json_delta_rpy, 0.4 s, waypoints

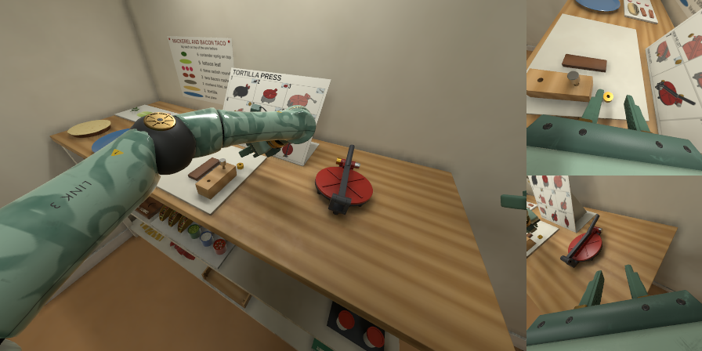R 483 -363 185, 74 30 -60, 38 -92 0, 38. L 691 163 91, 33 71 -62, 91 -42 0, 37. Base. Head 11 40. Camera 203 16 404, 76 15 -64, 19 -98 0

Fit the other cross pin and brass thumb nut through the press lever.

{"right": {"position": {"x": 0.1, "y": -0.1, "z": -0.2}}, "left": {"position": {"x": 3.0, "y": 24.6, "z": -29.3}, "rotation": {"roll": 0.2, "pitch": -0.1, "yaw": 4.8}}, "base": {"forward": -0.1, "left": 0.0, "turn_left": 0.0}, "head": {"pan": -0.1, "tilt": 0.0}}
